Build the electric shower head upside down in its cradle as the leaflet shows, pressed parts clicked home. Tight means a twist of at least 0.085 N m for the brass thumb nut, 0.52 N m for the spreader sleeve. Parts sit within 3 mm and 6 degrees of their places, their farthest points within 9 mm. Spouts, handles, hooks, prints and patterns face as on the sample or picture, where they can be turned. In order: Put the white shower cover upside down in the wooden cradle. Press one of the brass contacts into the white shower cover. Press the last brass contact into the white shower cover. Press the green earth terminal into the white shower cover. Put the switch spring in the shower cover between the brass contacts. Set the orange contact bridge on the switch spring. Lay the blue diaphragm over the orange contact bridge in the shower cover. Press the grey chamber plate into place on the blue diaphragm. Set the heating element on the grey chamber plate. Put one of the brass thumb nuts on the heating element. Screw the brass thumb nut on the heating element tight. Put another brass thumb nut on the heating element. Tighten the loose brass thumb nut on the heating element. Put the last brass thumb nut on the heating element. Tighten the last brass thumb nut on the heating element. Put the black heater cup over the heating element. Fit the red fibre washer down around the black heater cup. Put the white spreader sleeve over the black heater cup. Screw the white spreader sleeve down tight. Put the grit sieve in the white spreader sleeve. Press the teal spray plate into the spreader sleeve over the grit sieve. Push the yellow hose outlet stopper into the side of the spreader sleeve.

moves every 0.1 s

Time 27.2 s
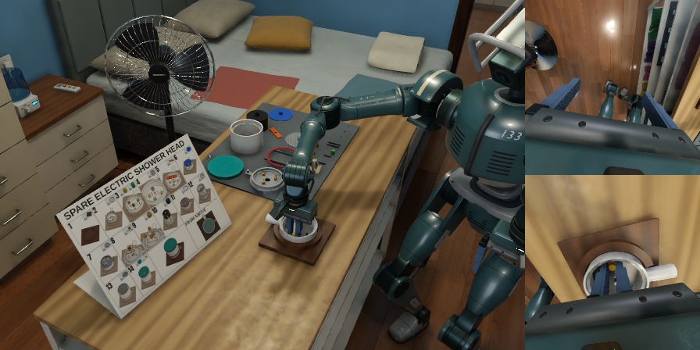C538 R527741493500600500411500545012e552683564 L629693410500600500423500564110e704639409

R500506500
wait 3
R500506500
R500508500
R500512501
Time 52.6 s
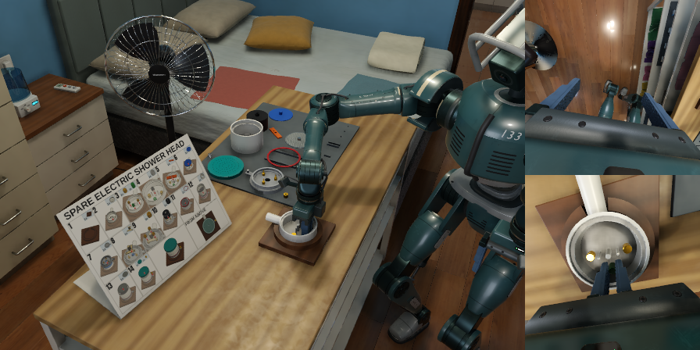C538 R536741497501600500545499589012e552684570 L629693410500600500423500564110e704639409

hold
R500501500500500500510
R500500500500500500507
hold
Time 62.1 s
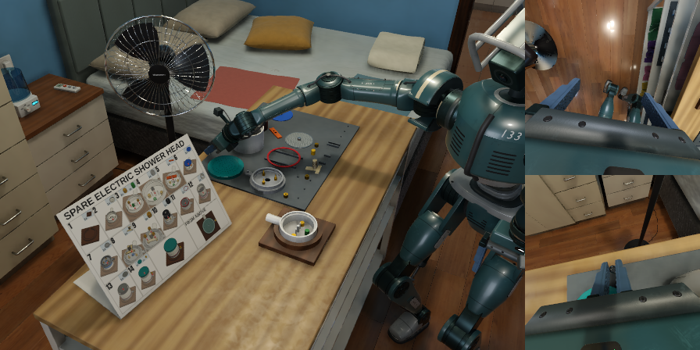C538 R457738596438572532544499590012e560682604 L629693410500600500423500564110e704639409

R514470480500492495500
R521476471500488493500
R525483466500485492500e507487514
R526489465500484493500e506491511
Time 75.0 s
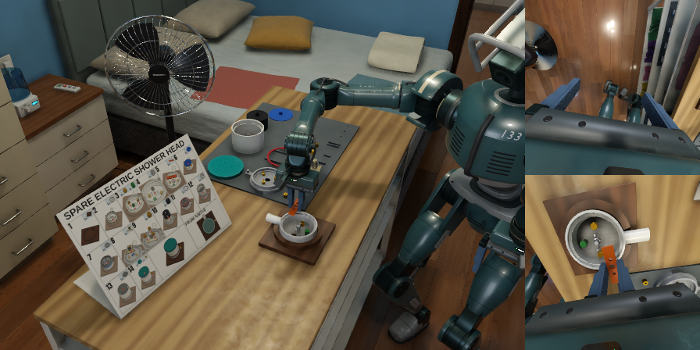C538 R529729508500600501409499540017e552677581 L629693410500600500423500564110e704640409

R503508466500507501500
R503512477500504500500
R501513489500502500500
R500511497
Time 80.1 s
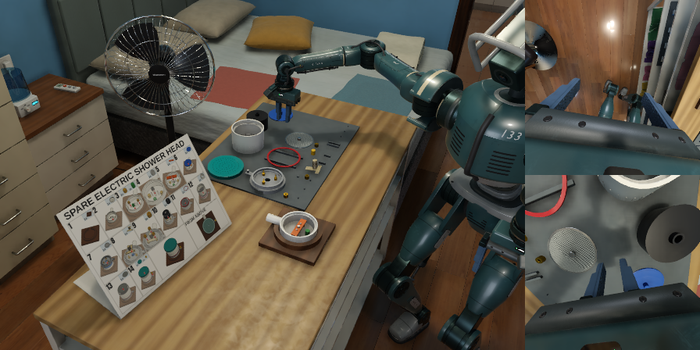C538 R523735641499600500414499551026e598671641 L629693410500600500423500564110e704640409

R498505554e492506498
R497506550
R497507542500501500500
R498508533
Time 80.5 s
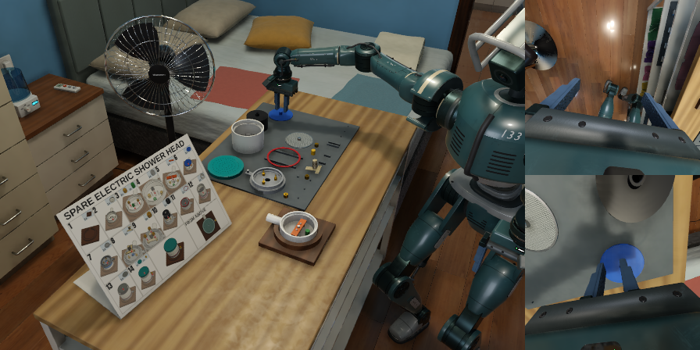C538 R523737662499600500415499552026e594673638 L629693410500600500423500564110e704640409

R499508520
R499508510
hold
hold
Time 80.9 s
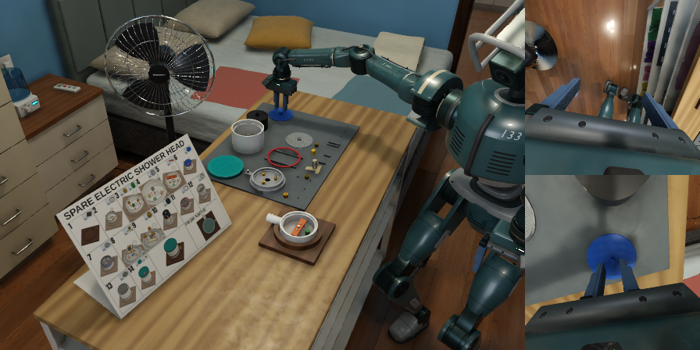C538 R522740668499600500415499553026e590674636 L629693410500600500423500564110e704640409

hold
hold
hold
R501503500
R501506500
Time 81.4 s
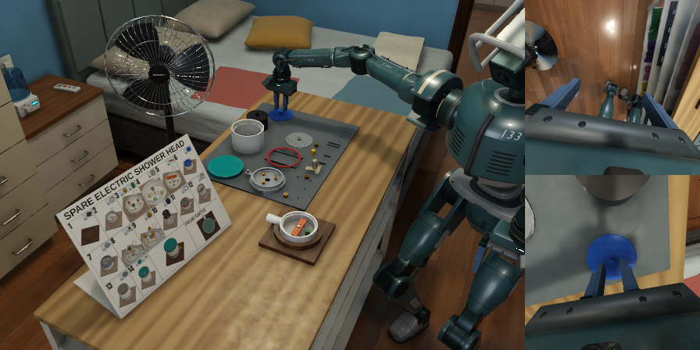C538 R522741668499600501415499553026e590674636 L629693410500600500423500564110e704639409

R501510499
R500512499500500499500
R500510499
R500506499
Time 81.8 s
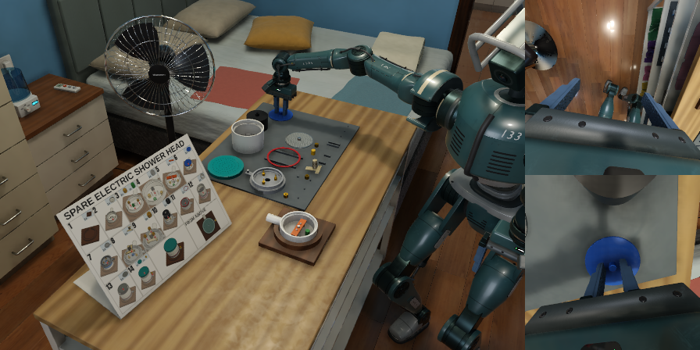C538 R522745668500600501415500552026e589674636 L629693410500600500423500564110e704639409

hold
R500501500
R500500500500500500474
hold
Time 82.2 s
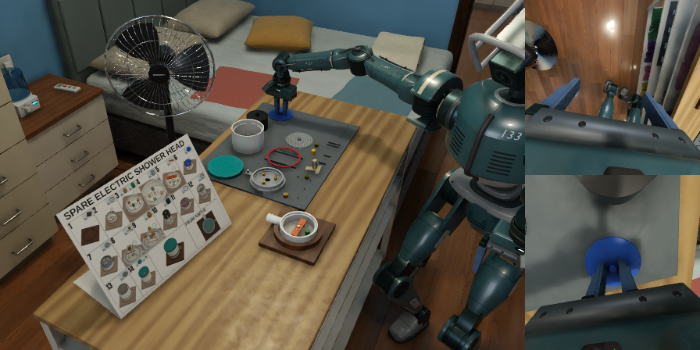C538 R522746667500600501415500552018e589674636 L629693410500600500423500564110e704639409

hold
hold
hold
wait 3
R500494500
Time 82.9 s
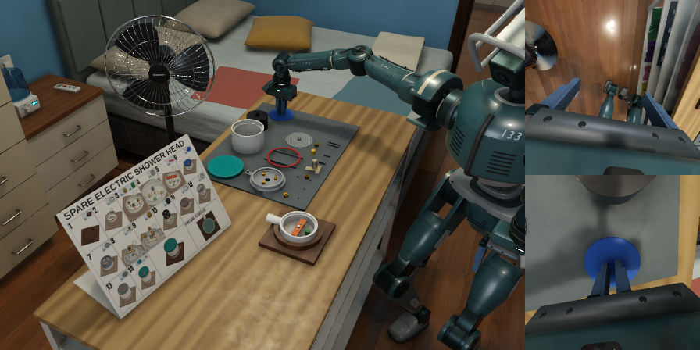C538 R522746668500600501415500553011e589674636 L629693410500600500423500564110e704639409

R500487500
R500475498
R500466493
R501464481
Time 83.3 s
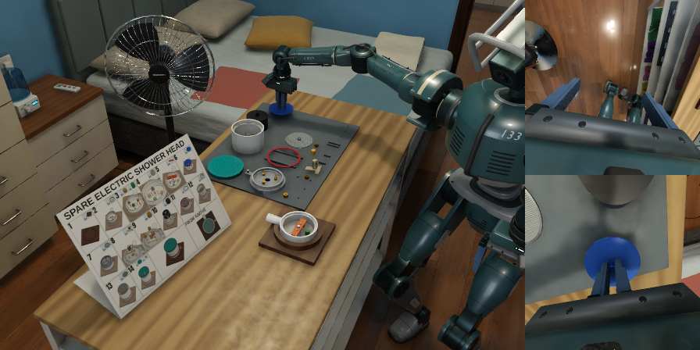C538 R522736666500600501415500553011e591672637 L629693410500600500423500564110e704639409

R501469468
R502477455e516499508
R502485448
R502492445
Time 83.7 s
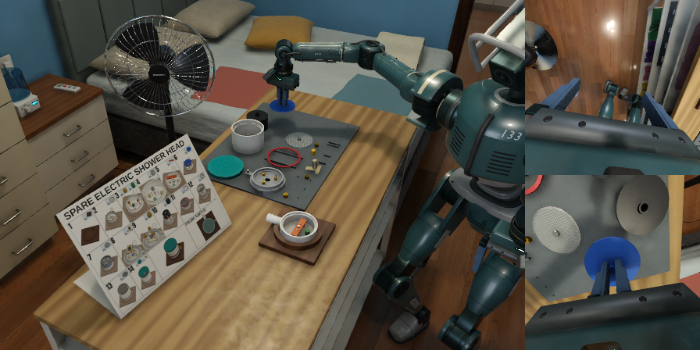C538 R523726652500600501415499552011e598671640 L629693410500600500423500564110e704639409

R503497443
R503500442
R502502443
R502502443e490503496
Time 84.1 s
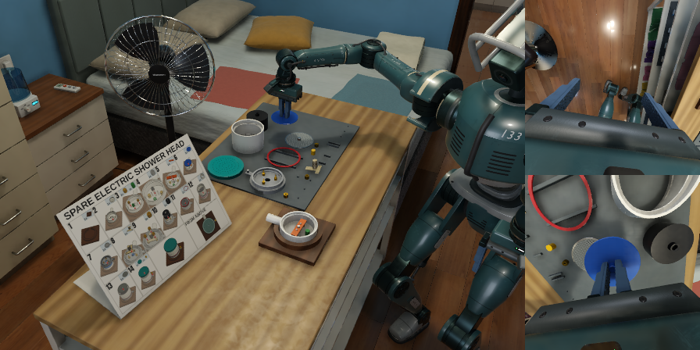C538 R524725628500600501415499553011e598670640 L629693410500600500423500564110e704639409

R502501443499501500500e486505494
R503501443
R503502444
R502501444
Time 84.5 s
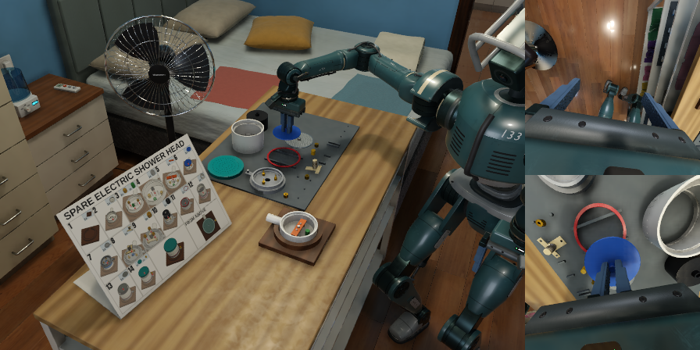C538 R526725601500600501415499553011e591672637 L629693410500600500423500564110e704639409

R502501443
R503501444
R503501444
R503501444
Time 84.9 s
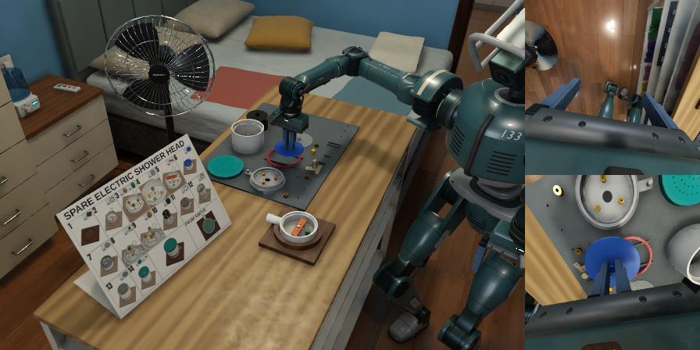C538 R527726577500600501415499553011e580673630 L629693410500600500423500564110e704639409

R502501443
R502501444
R503501444e470503466
R503501444e472501464
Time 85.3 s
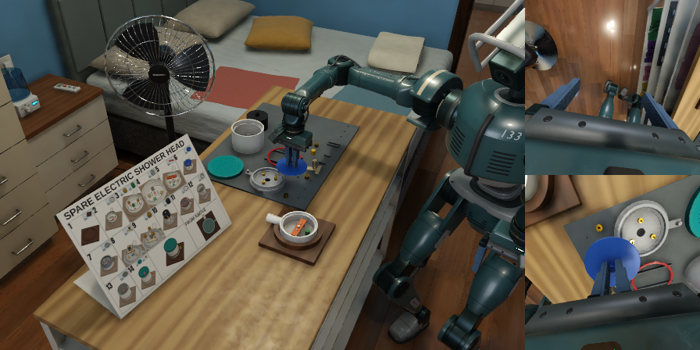C538 R528726553500600501415499553011e567675617 L629693410500600500423500564110e704639409

R502501444499501500500
R502501444
R502501444
R503502443
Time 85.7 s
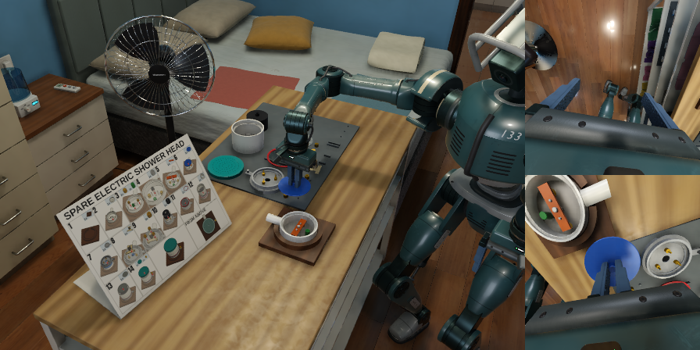C538 R529726529500600501416500554011e557676598 L629693410500600500423500564110e704640409

R503502445
R502503447
R501505453
R502508461
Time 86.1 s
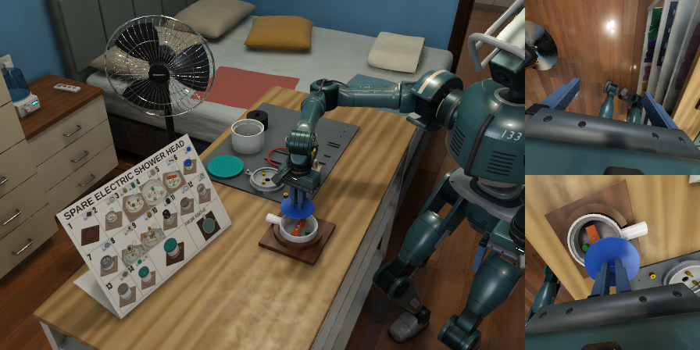C538 R530727509500600501416500554011e552678578 L629693410500600500423500564110e704640409

R502509472
R501510486
R500509496
R499506500
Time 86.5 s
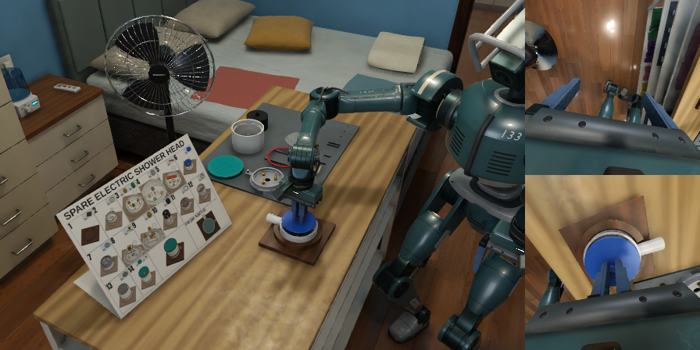C538 R530731500500600501416500554011e551680571 L629693410500600500423500564110e704640409

hold
hold
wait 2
R501502500501500500500
R501505500
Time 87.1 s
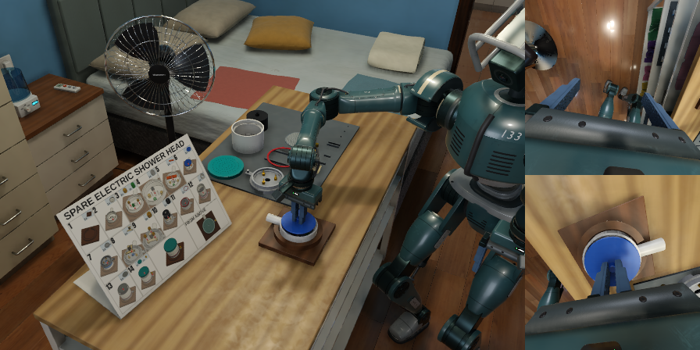C538 R530732500500600501416499554011e551680571 L629693410500600500423500564110e704640409

R501507500
R500507500
R500506500
R500504500
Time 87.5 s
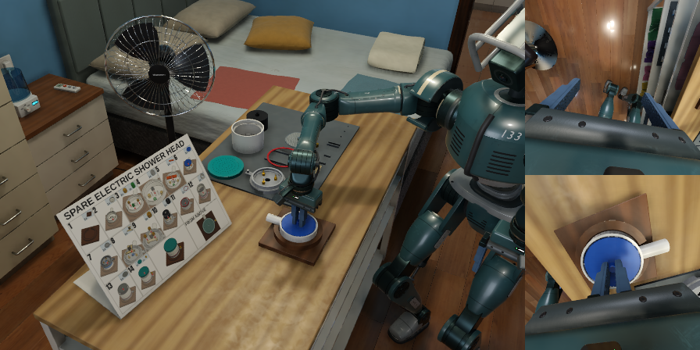C538 R530735500500600501416499554011e551681571 L629693410500600500423500564110e704640409

R500502500
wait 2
R500503500500500500510
R500503500500500500509
hold
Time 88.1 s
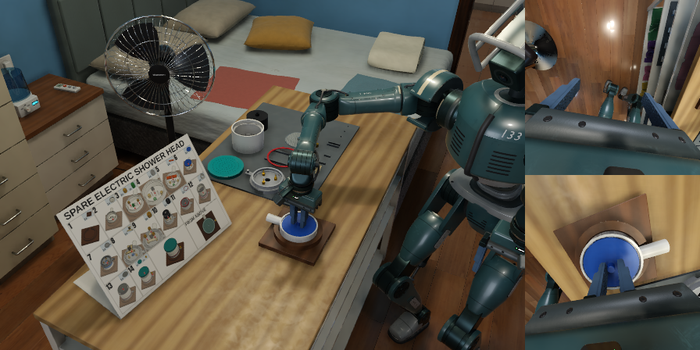C538 R530735500500600501416499554020e551681571 L629693410500600500423500564110e704640409

hold
R501499499
R501494499
R500486502
R498480507
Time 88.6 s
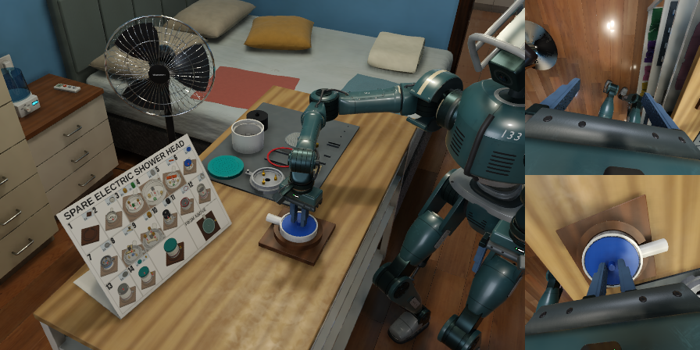C538 R530733500500600501416499554020e551680571 L629693410500600500423500564110e704640409

R494481518500500500540
R489486532500500500540
R485493543500499499540e504494535
R483498547500499499540e506493537
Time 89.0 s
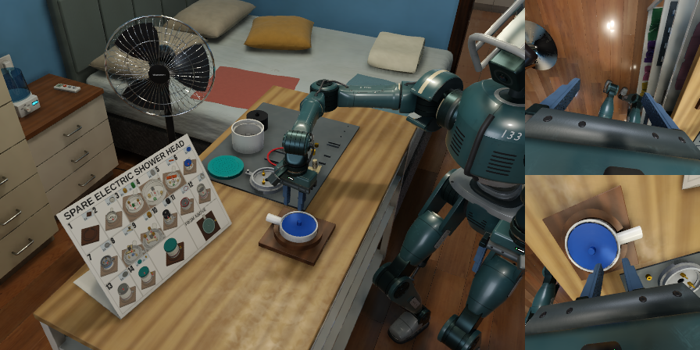C538 R526727512500600501416499554039e552677582 L629693410500600500423500564110e704639409

R485501543500499500540e508497535
R487503538500500500540
R489504532500500500540
R490503528501500500540
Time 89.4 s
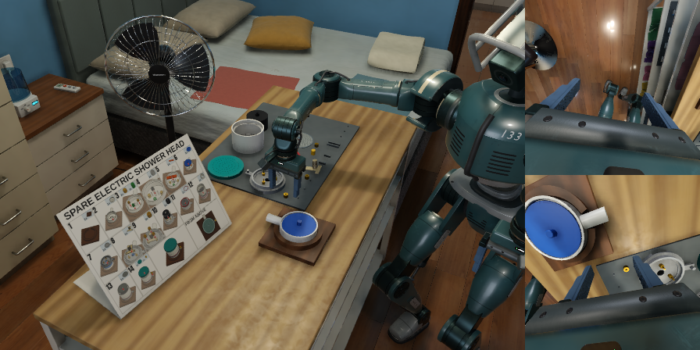C538 R521727527500600501415500553070e555677594 L629693410500600500423500564110e704640409

R489504532501499500535
R487506539500499500500
R485508545
R484509545
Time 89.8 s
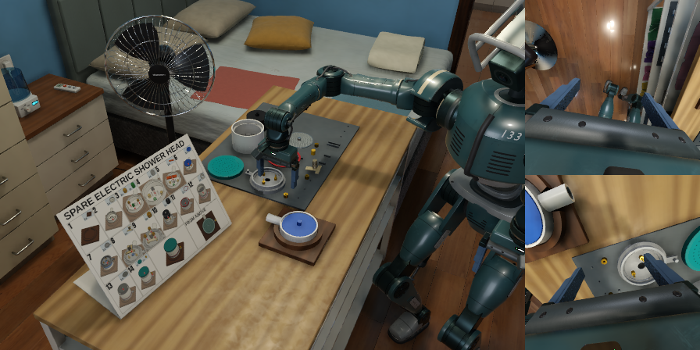C538 R515730544500600501415500552110e559677604 L629693410500600500423500564110e704640409

R486509540
R489509532
R493509522500499501500
R496509512
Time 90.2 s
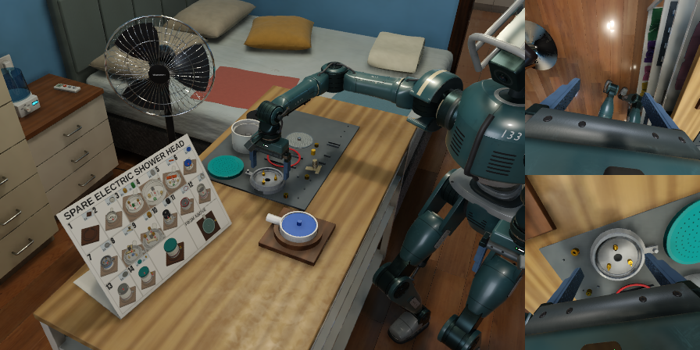C538 R510733557500600501415500552110e563677611 L629693410500600500423500564110e704640409

R498506504500500500500
R499503501
hold
hold
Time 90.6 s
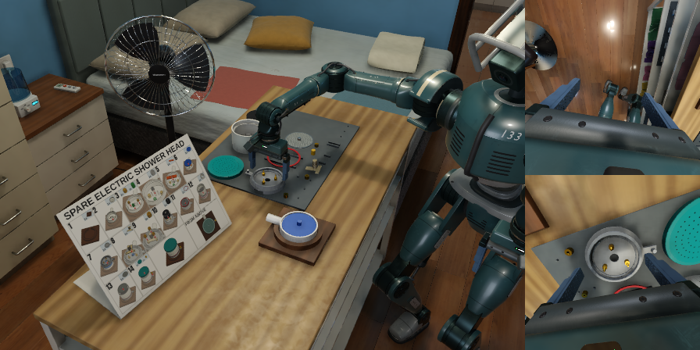C538 R510736559500600501414500552110e564678611 L629693410500600500423500564110e704640409

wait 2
R499503501
R498507502
R498513501
R499516500
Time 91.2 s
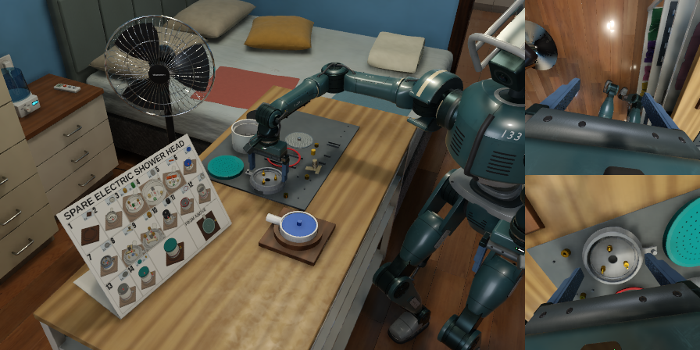C538 R509738560500600500414500552110e563678611 L629693410500600500423500564110e704640409

R500514500
R500508500
hold
R500501500
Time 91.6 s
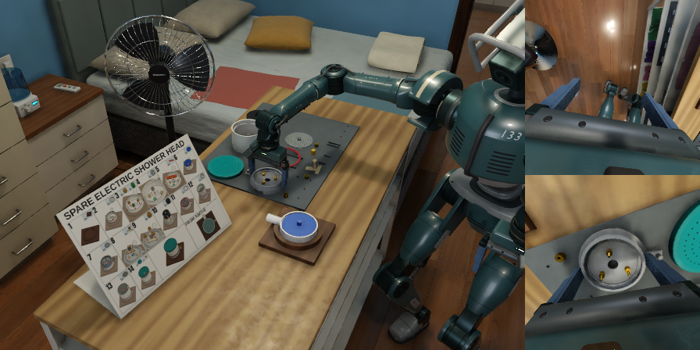C538 R509743560500600501414500552110e563679611 L629693410500600500423500564110e704640409

R500500500500500500460
R500500500500500500460
R500500500500500500460
R500500500500500500490
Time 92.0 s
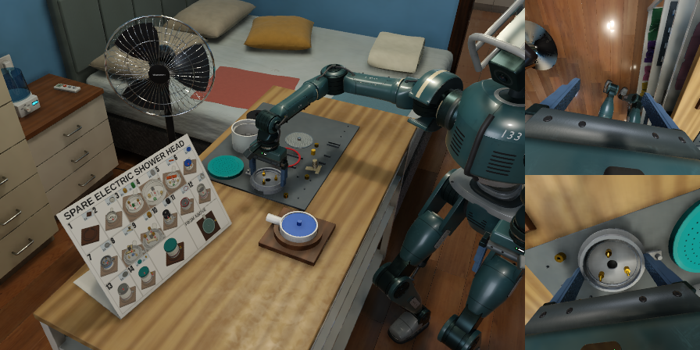C538 R509743560500600501414500552103e563679611 L629693410500600500423500564110e704640409

R500500500500500500490
R500500500500500500490
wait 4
R500494500
R500489499
R502484494500504500500
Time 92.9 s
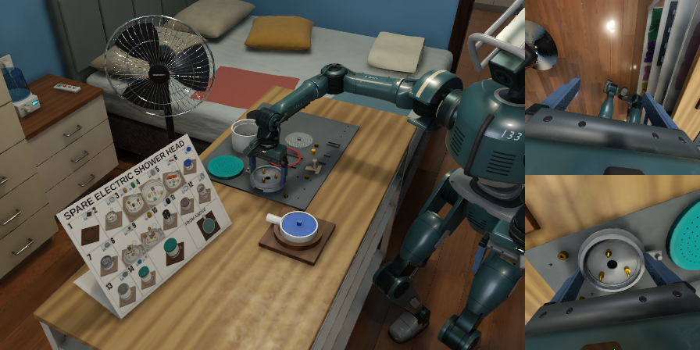C538 R509740560500600501414500552103e563679611 L629693410500600500423500564110e704640409

R505482487500509500500
R507482478500515500500
R510483471500521500500
R512486468500523500500e491496485
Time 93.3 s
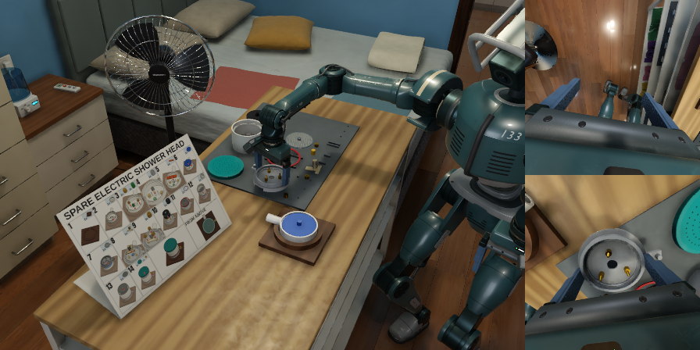C538 R512733551500600501427500569103e561678608 L629693410500600500423500564110e704640409

R512487467500524500500e491495484
R512489466500524500500
R511491468500523500500
R510491471500521500500
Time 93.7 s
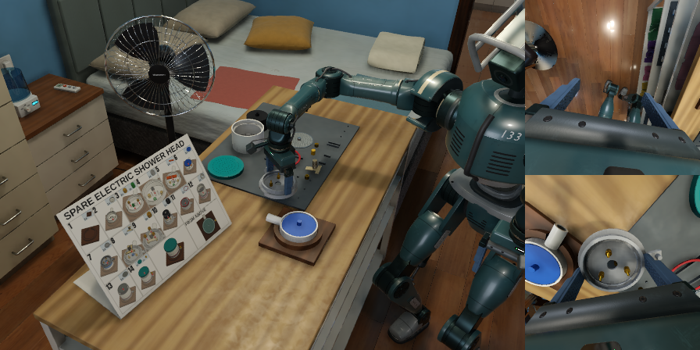C538 R517728537500600501455499589103e558677600 L629693410500600500423500564110e704640409

R509493476500518500500
R508495480500515500500
R507495482500513500500
R507494478500515500500
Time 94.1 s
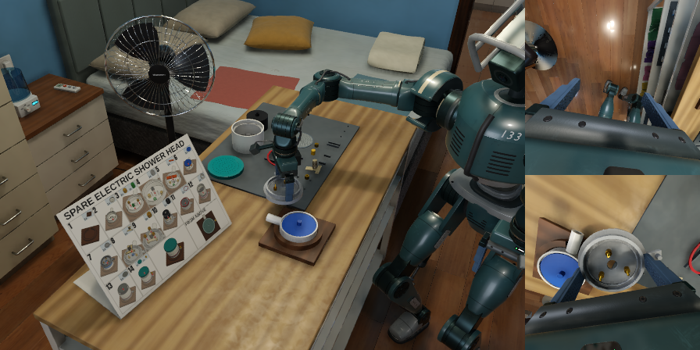C538 R521726527500600501480499598103e555676594 L629693410500600500423500564110e704640409

R509494473500519500500
R511494469500522500500
R512494468500523500500
R512495467500524500500
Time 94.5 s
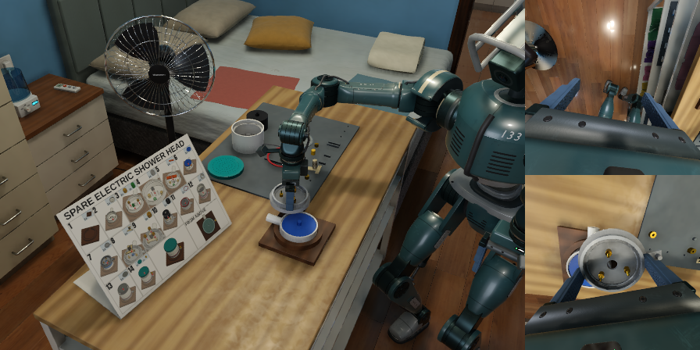C538 R525723514500600501512499599103e553676585 L629693410500600500423500564110e704640409

R512497467500524501500
R511501470500522501500
R509505474499519500500
R507511480499515500500
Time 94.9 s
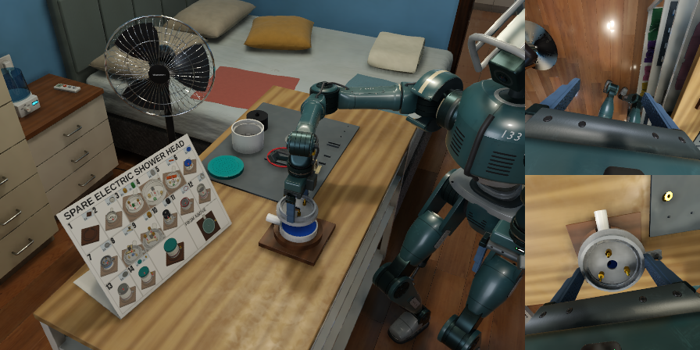C538 R530724502500600500541500591103e551677574 L629693410500600500423500564110e704640409

R505514487500510500500
R503514494
R501510498
R500505500
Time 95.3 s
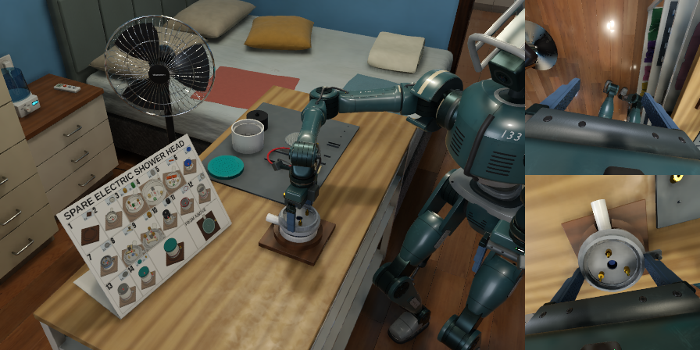C538 R531729499500600501547500588103e551679571 L629693410500600500423500564110e704640409

hold
R500500500500501500500
hold
hold
hold
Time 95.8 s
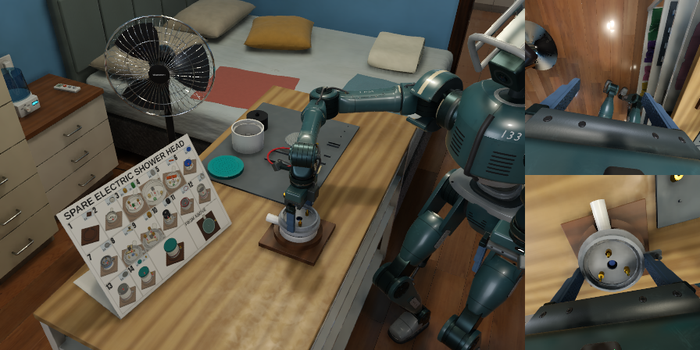C538 R531730499500600501548500588103e551679571 L629693410500600500423500564110e704640409

R500502500501499501500
R500505499
R500507499
R500507500
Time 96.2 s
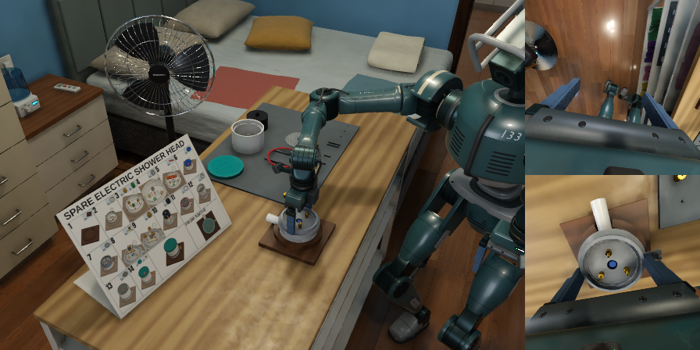C538 R531732499499600501547499588103e551680571 L629693410500600500423500564110e704640409

R500507500
R500507500
hold
hold
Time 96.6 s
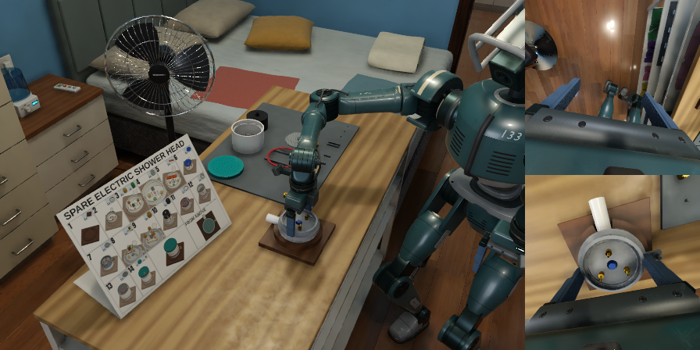C538 R531733499499600501547500588103e551681571 L629693410500600500423500564110e704640409

hold
R501506500
R500510500
R500515501e500501499
R500519501e500502499
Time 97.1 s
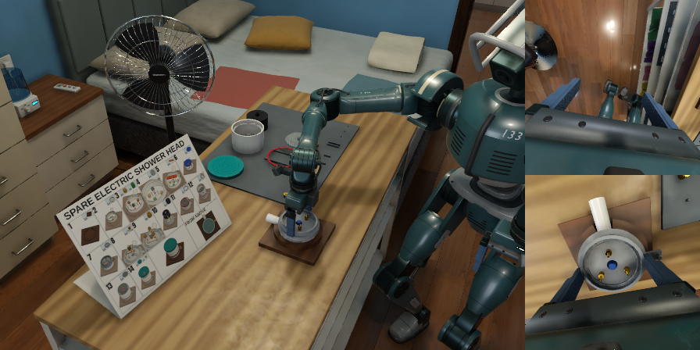C538 R531734499499600501547500588103e551680571 L629693410499600500423500564110e704640409

R500523501e501508500
R500525500e501510499
R500526500
hold
hold
